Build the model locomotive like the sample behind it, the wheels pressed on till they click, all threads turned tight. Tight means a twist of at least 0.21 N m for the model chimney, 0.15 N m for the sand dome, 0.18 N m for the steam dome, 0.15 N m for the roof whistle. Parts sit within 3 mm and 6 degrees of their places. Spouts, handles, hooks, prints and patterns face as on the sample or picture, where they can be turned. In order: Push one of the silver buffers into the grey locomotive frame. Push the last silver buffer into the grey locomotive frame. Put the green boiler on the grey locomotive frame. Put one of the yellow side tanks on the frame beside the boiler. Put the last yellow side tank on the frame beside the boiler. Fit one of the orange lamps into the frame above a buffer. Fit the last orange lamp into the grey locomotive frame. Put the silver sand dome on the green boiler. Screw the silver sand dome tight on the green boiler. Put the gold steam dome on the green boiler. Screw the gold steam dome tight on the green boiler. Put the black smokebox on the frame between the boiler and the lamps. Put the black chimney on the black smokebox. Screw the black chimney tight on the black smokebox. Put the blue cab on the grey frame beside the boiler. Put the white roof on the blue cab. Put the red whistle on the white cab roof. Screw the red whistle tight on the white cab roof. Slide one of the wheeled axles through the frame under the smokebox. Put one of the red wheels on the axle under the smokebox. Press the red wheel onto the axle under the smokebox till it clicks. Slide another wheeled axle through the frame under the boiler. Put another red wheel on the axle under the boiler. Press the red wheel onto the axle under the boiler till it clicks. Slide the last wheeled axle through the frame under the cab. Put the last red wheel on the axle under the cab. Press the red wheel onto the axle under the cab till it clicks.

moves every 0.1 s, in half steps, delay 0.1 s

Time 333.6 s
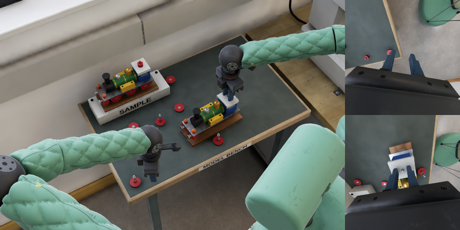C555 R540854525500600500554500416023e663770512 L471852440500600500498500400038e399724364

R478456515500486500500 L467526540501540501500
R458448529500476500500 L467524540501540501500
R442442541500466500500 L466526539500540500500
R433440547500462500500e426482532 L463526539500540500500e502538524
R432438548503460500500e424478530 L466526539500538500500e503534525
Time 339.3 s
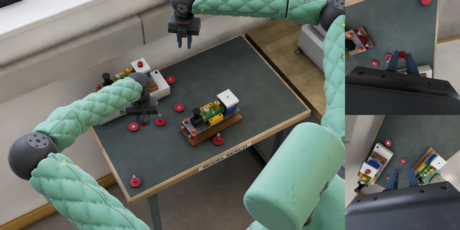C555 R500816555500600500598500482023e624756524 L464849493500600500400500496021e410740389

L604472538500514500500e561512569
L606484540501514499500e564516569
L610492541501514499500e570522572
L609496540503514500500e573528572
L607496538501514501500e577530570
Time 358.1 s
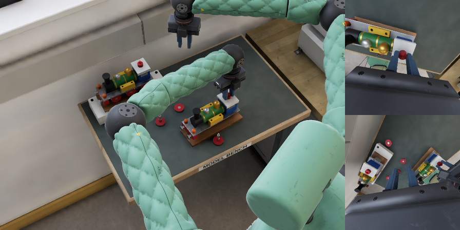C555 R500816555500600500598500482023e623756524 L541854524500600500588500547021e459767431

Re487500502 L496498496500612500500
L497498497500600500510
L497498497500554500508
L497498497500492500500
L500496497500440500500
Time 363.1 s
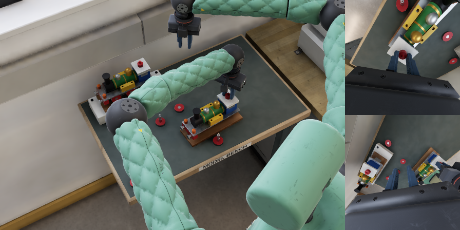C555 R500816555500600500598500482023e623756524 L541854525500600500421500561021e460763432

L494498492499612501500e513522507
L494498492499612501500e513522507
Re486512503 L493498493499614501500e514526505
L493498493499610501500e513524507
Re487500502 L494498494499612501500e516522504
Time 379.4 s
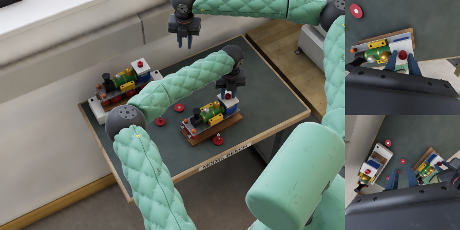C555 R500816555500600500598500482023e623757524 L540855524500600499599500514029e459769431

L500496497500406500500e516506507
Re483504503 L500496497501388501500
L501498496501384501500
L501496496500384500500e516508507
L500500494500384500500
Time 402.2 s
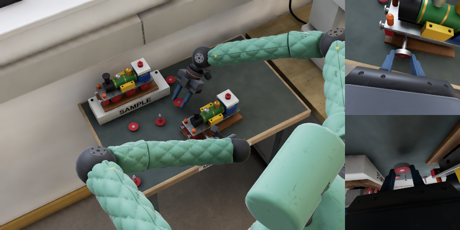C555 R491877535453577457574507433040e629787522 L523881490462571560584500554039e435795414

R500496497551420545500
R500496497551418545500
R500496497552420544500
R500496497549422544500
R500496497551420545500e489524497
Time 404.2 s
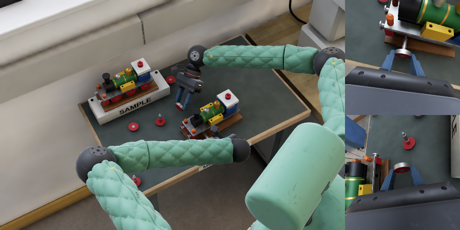C555 R495878529468571437431528567040e626806518 L523881490462571560584500554039e435794414

R511498483497462509500
R511498483497460509500
R509498481497462509500
R511498483499462510500
R512500481497460511500
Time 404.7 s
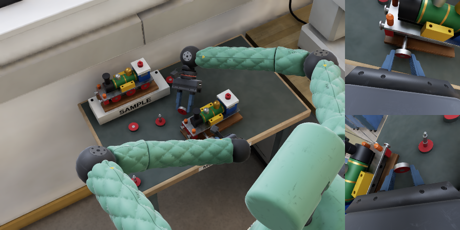C555 R497879525486567427410523538040e619808518 L523881490462571560584500554039e435794414

R512500484497462509500
R512498484497462509500e449506504
R511498483497462509500
R512498484497462509500
R512500484497460509500
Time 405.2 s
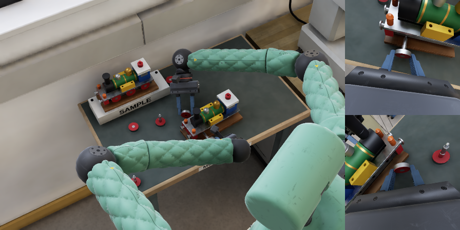C555 R501880522506564424401515504040e611809519 L523881490462571560584500554039e435795414

R511500486497460509500
R511500486497460509500
R512500487497462509500
R511500486497462509500e458496501
R512500484497462509500e456476508
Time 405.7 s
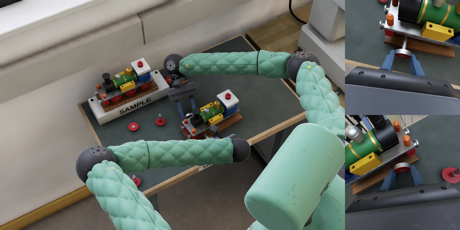C555 R504881519528564428405507469040e605810519 L523881490462571560584500554039e436795414

R512498481497468509500e465464511
R515498478497478506500e475468509
R512496481500488503500e482482505
R508496486
R505496491
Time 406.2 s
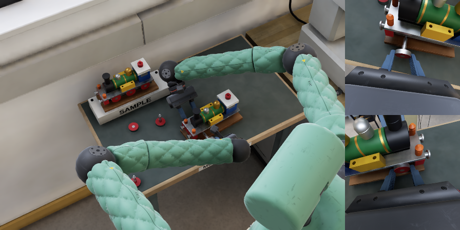C555 R507881515541564435415500447040e601802521 L523881490462571560584500554039e436794414

R501496496500500500500
R500496497
hold
hold
hold
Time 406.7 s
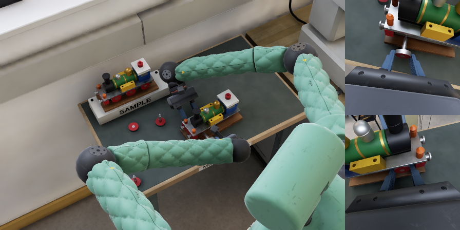C555 R508881514541565435415500447040e602802521 L523881490462571560584500554039e436795414

R500496497
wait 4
R501496496 L500496500
R503496494 L500496503
R506496494499498499500 L500496503500498500500
R507496493 L499496504
R504496493 L497496506
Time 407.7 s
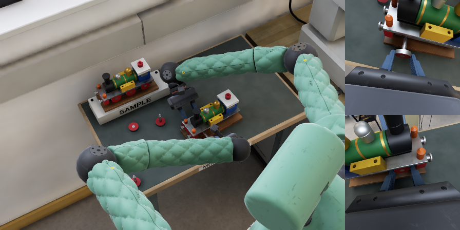C555 R508881513542564435416500446040e602802521 L523881491462571559584500554039e436795414

L496496507
L494496506
L494496506
L493496507
L493496507
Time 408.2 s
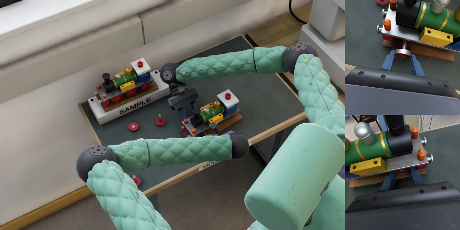C555 R509881513542564435416500446040e602802521 L522881493462571559584500554039e436794414

L494496506
L494496506
L494496506
L493496507
L493498507
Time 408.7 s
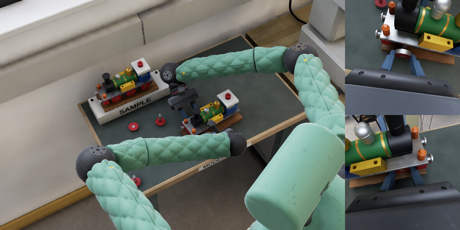C555 R509881513542564435416500446040e602802521 L520881495462571559584500554039e436794414

L493498507
L494496506
L494496506
L494496506
L493496507
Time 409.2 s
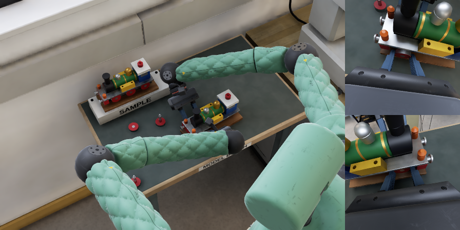C555 R509881513542564435416500446040e602802521 L518881498462571559584500554039e435793414

L495496509
L495496509
L494496506
L494496506
L493496507
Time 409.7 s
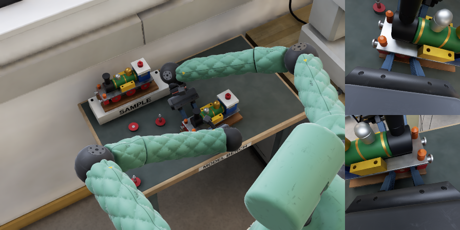C555 R509881513542564435416500446040e602802521 L517881500462571559584500554039e435793414

R501496496 L495496509
L494496506
L500496497
hold
hold
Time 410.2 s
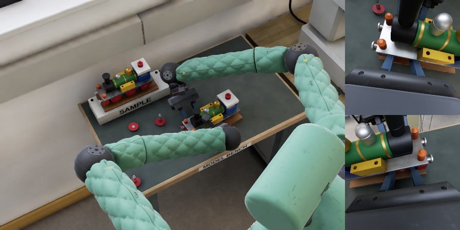C555 R509881513542564435416500446040e602802521 L516881501462571559584500554039e435793414

hold
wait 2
R501496496 L499496501
R503496491 L497496503
R504496490 L496496504
R505498489 L493498507
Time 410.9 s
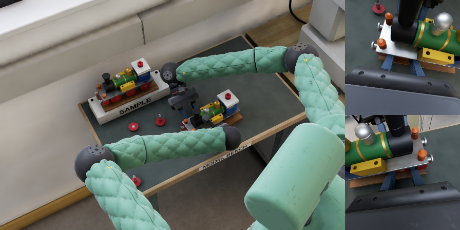C555 R509881513542564436416500446040e603802521 L516881501462571559584500554039e435793414

R505500486 L492498509
R507500484 L492498512
R508500483 L490498513
R509500481 L489498514501500501500
hold
R509500481
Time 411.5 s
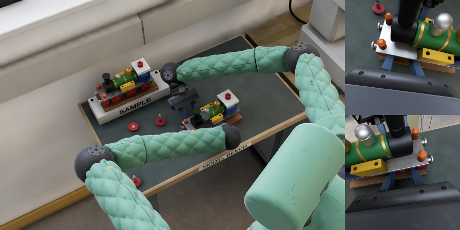C555 R509881513541565436416500446041e603802521 L516881501462572558584501554039e435793414

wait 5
R505500486 L490498513
R504500490 L492498509
R503500491 L494498506
R500500494 L496498504
L497496503
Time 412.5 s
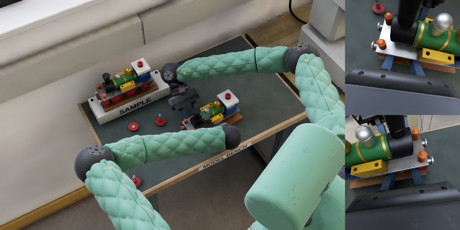C555 R509881512541564436416500446040e603802521 L516881501462572558584501554039e435793414

R500498497
L499496501
hold
hold
L500496497500500500500
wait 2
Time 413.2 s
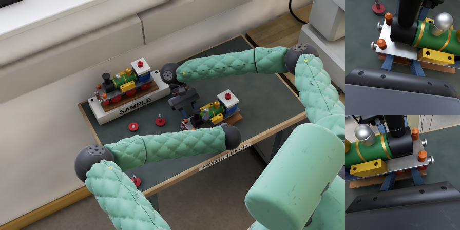C555 R509881512542564435416500446040e603802521 L516881501462572558584501554039e435793414

hold
R500498497500500500510 L500496497500500500510
R500498497500500500505 L500496497500500500506
hold
hold
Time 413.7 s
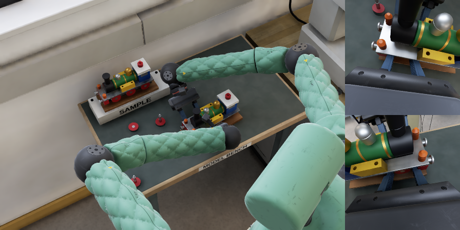C555 R509881512542564435416500446049e603802521 L516881501462572558584501554039e435793414

hold
hold
hold
hold
R499496499 L497496494
R494496503 L500496489503500500500
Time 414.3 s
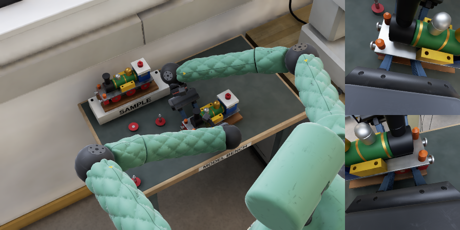C555 R509881512542564435416500446045e603802521 L517881502462572558584501554044e435793414

R492496509 L504496484504500501500
R490496510 L508496477
R493494510 L511498471500498500500
R494494506 L511496471
R496496504 L505496486
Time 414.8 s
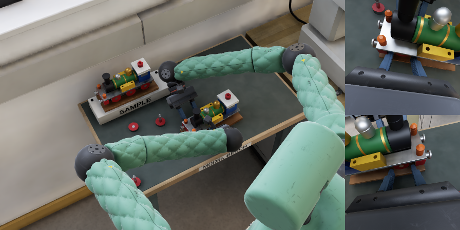C555 R507881515542563435416500446045e600803521 L518881499462571559584501554045e435793414

hold
hold
hold
R500496497501500501460 L500498497500500500460
R500496494501500501460 L501496496500500500460
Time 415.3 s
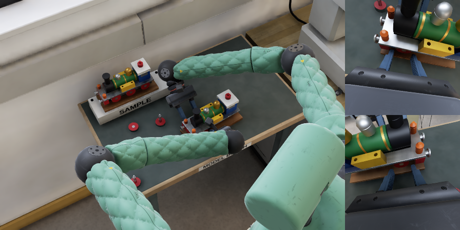C555 R507881516542564435416500446045e599803521 L518881498461571559584501554045e435794414

R501496496500500500460 L501496496500500500460
R500496497500500500465 L500496497501500501475
hold
L500496497500500500500
hold
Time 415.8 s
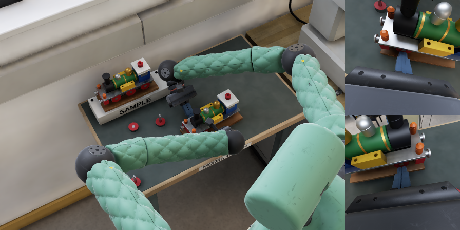C555 R507881516541564435416500446000e600803521 L518881498461571559584501554000e435794414

hold
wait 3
R501496496
R503496494 L499498501
R503496491 L497498503
R504498490 L497498503
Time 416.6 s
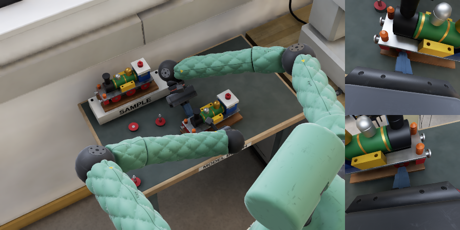C555 R507881516541564435416500446000e600803521 L518881498461571559584501554000e435794414

R504498490 L496496502
R504496493 L496496502
R504494493 L497496503
R504496490 L496496504
R505498489 L494496506
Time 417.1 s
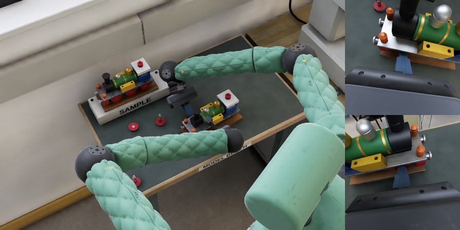C555 R508881515541564435416500446000e601803521 L518881499461571559584501554000e435794414

R500496497500500500500 L500496497500500500500
R500498497
L500498497
R503498497
hold
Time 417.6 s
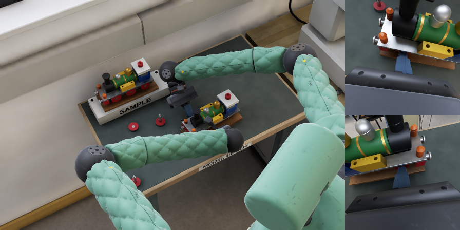C555 R507881515541564435416500446000e601803521 L518881499462571559584501554000e435794414

hold
L499498499
R503498491500500497500 L496498502501500501500
R505500489 L493498504
R507500484 L490498510
R509500481 L488498513
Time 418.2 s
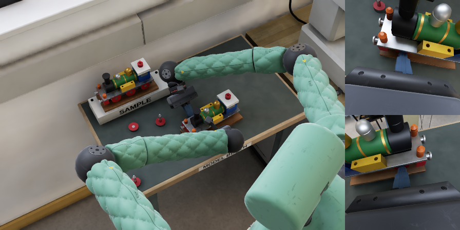C555 R508881515542564436416501446000e601803521 L518881499462571559584501554000e435794414

R512502478 L485498516
R515504476 L482498519
R515504473 L481498523504498501500
R515504470 L479498525
R516506468 L477498525
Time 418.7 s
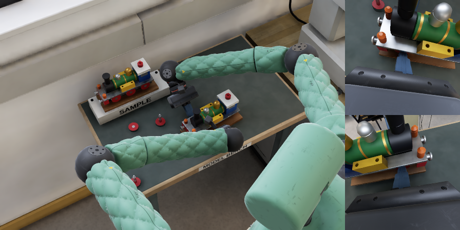C555 R508881514541565436415501447000e602802521 L518881499463572558584501554000e435794414

L477498525
R516508466
R516508466
hold
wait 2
R512508473 L482496519
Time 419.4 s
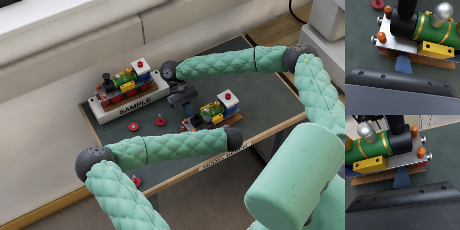C555 R508880515541566437415501447000e603802521 L518882499463573558584501554000e435794414

R509506479 L485494513
R507504484 L489496509
R504502490 L492496503
R501500493 L496496502
R500498494 L497496500
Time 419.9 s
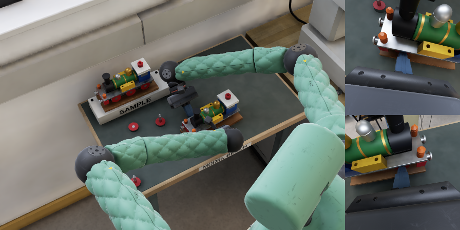C555 R508881514542564436416501446000e602803521 L518881499462572558584501554000e435794414

R501498496
R501498496 L499498499
hold
hold
R501496496500500500510 L499496499500500500510
R501496496500500500507 L499496499500500500507
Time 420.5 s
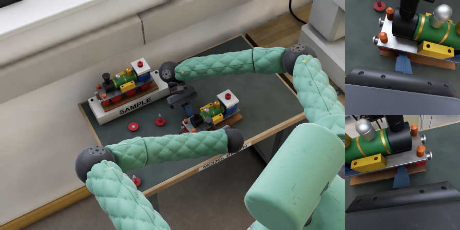C555 R508881515542564435416501446000e601803521 L518881499461571559584501554000e435794414

hold
hold
hold
hold
R496494502 L501496493
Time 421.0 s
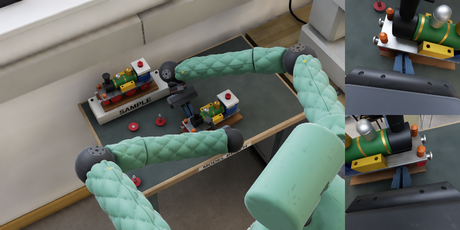C555 R508881515542564435416501446004e601803521 L518881499461571559584501554004e435794414

R490490510 L508490483
R481482523503500503500 L515486473
R473472532510500507500 L520482467
R471468528517500511523 L518484470
R473468513526500516500 L514486477
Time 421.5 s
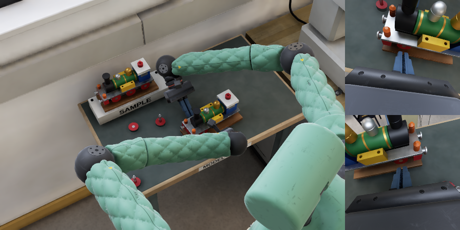C555 R503878520540568438416500446004e599802521 L521879494461571559584501554004e435794414

R479470505533500520500e512470508 L508492486
R480468501536500520500
R480470498535500522500
R476472496535500522500
R476476499535500522500
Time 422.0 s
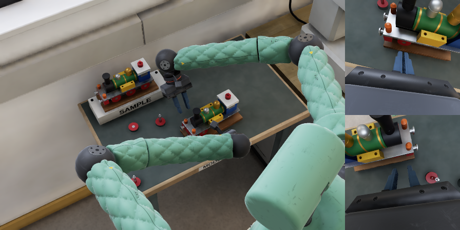C555 R498871521526588461416500446027e605793523 L522878492461571559584501554004e435794414

R473478496535500522500
R470484497535500522500
R467488494535500522500 L500496497
R466492492535500522500
R464494494535500522500
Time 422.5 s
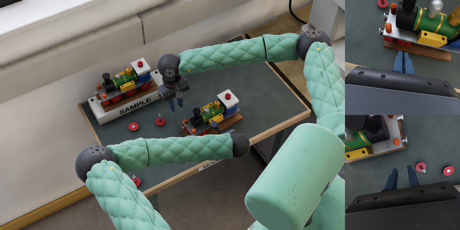C555 R490867521507599490416500446027e610789524 L522878492461571559584501554004e435794414

R462496494533500520500
R460498493535500522500
R463502492535500522500
R466504492536500520500e484510499
R466506492534500519500e482512499
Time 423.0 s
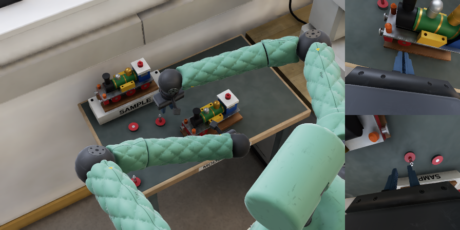C555 R481868520488597520416500446027e610789524 L522878492461571559584501554004e435794414

R466506492533500520500
R473506494526500516500
R483502495517500511500
R490500496510500507500
hold
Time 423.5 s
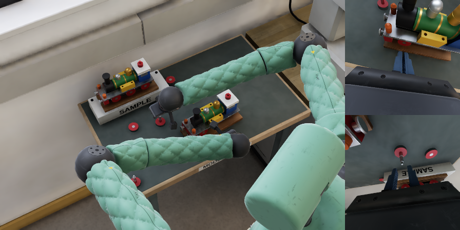C555 R474869519475588541415501447027e607792523 L522878492461571559584501554004e435793414

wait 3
R500496497
hold
hold
R500506497
R500516500501498501500
R500530500
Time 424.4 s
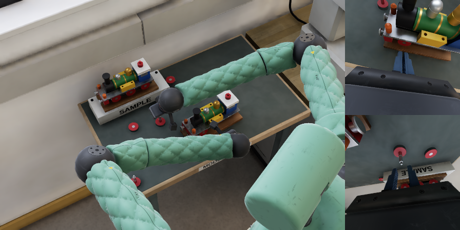C555 R473870519474587542415500447027e607793523 L522878492461571559584501554004e435793414

R500538497
R501538496
R500528497
R500516497
R498508496
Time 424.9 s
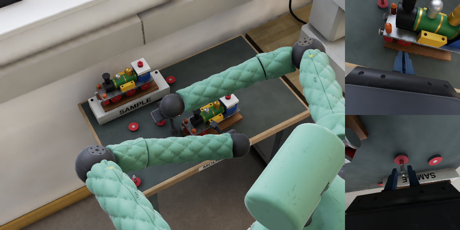C555 R473879520473587542416500446027e607797522 L522878492461571559584501554004e435793414

R500502497
hold
hold
R500496497500500500473
hold
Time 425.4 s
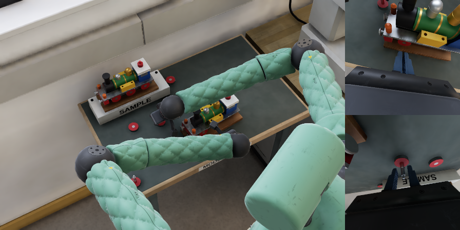C555 R473881520473587542416500446027e607798522 L522878492461571559584501554004e435793414

hold
hold
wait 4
R500484494 L494488494501500501540
R501470493499500499500 L486476489501500501540
R505456486488500492500 L474456481504500501540
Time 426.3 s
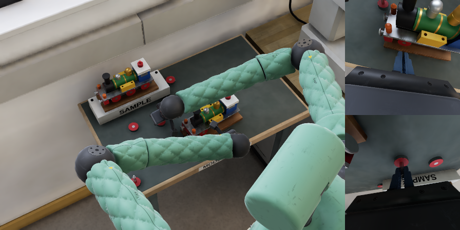C555 R473880520473587542416500446009e607798522 L522877492461571559584501554004e435793414

R511452477477500484500 L464438474506500503533
R515452470468500481500 L453420469507500504500
R516460466467500480500 L445414465509500505500
R518462467467500480500 L443412465509500505500e444436460
R518462467465500478500 L445412467509500505500e449436460
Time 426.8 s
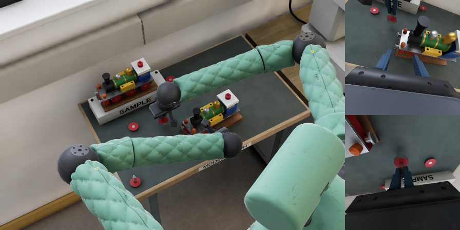C555 R476870514485596524416500446009e606791523 L512861485459566563584500554056e424782407

R518462467465500478500 L451418470507500504500e455444460
R516460466465500478500 L460432473506500503500e459454461
R517460464464500477500 L467448477506500503500
R518458467465502478500 L478464485
R519462466465500478500 L488480489
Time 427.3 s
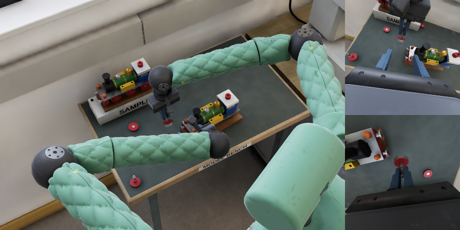C555 R481861506504600494416500446009e603787524 L500842478458561567584500554056e413767397

R518458467465500478500 L494486494
R516456466465500478500 L498492496501500501500
R516458466465500478500
R518458467465500478500
R516456468465500478500e469508498
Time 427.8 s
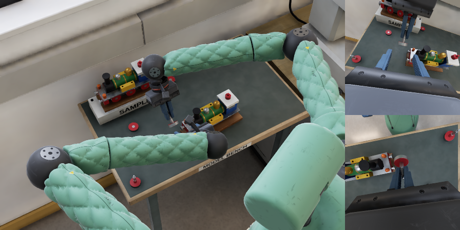C555 R485851498523591464416500446009e599787524 L498840477457560567584500554056e412765396

R516456468465500478500e469508498
R515456467465500478500e472508498
R515458470470500480500e473512496
R512462473473500482500e473496499
R508472480481500488500e477486501
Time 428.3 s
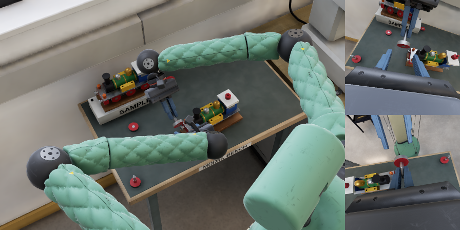C555 R490841491539570440416500446009e595788524 L498840477457560567584500554056e412766396

R505482489488500492500e480486501
Re482496499
R501494496 L500498497
hold
hold
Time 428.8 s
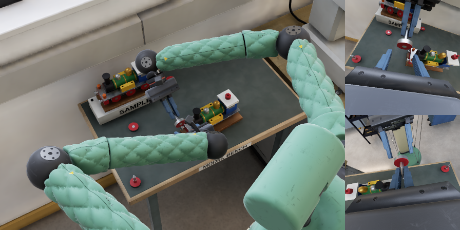C555 R491837488543561433416501446009e593785524 L498840477457560567584500554056e412766396

hold
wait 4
L496494504
L490492513
L488492519
L488494519
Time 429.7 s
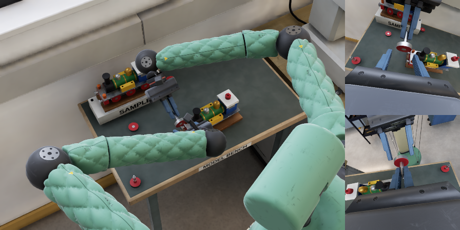C555 R491837488543561434416501446009e593785524 L497839479457560567584500554056e412765396

L490494513
L493496507
L497496503
hold
hold
